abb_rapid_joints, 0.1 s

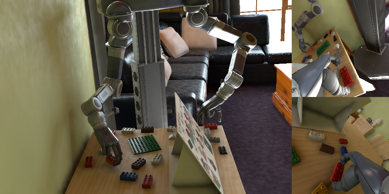R joints 92 15 -57 80 42 -65 -56, 417 -410 40, 0 0 -100, 97 22 0, 57, tips 15 8 125, 24 80 125, 6 80 125, -10 40 61, -21 40 56. L joints 64 56 -121 91 93 -56 -88, 305 139 45, 0 0 -100, 37 93 0, 76, tips 15 -1 124, 24 -92 125, 6 -93 125, -10 -40 66, -22 -39 59. Torso joints 650. Base. Camera 1775 -781 777, -88 35 -32, 39 92 -8
T_ROB_R: MoveAbsJ [91.8,15.0,-57.3,80.0,42.5,-64.8,-56.2], vmax, fine, tool0;
T_ROB_R: g_MoveTo 57.5;
T_ROB_R: Set_thumb [15.3,7.8,124.5];
T_ROB_R: Set_index [23.6,80.0,125.2];
T_ROB_R: Set_middle [6.3,80.4,125.1];
T_ROB_R: Set_ring [-9.7,40.2,61.4];
T_ROB_R: Set_little [-21.0,39.6,55.6];
T_ROB_L: MoveAbsJ [64.4,55.7,-121.5,90.5,92.8,-56.0,-87.9], vmax, fine, tool0;
T_ROB_L: g_MoveTo 76.2;
T_ROB_L: Set_thumb [15.2,-1.1,124.1];
T_ROB_L: Set_index [23.9,-91.9,125.1];
T_ROB_L: Set_middle [5.9,-92.7,125.3];
T_ROB_L: Set_ring [-9.7,-40.2,65.9];
T_ROB_L: Set_little [-21.6,-39.2,59.4];
Set_torso [649.6];
Set_base [0.0,0.0,0.0];

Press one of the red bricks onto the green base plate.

T_ROB_R: MoveAbsJ [89.8,12.1,-52.6,85.3,43.2,-76.6,-67.2], vmax, fine, tool0;
T_ROB_R: g_MoveTo 42.5;
T_ROB_R: Set_thumb [17.3,43.2,117.6];
T_ROB_R: Set_index [21.8,60.2,122.1];
T_ROB_R: Set_middle [6.0,62.7,120.9];
T_ROB_R: Set_ring [-9.7,40.2,58.4];
T_ROB_R: Set_little [-21.0,40.6,53.6];
T_ROB_L: MoveAbsJ [64.4,55.6,-121.5,90.4,92.8,-56.0,-88.0], vmax, fine, tool0;
T_ROB_L: g_MoveTo 76.0;
T_ROB_L: Set_thumb [15.3,-1.1,124.0];
T_ROB_L: Set_middle [5.8,-92.8,125.3];
T_ROB_L: Set_ring [-9.8,-40.7,66.0];
T_ROB_L: Set_little [-21.4,-39.3,59.4];
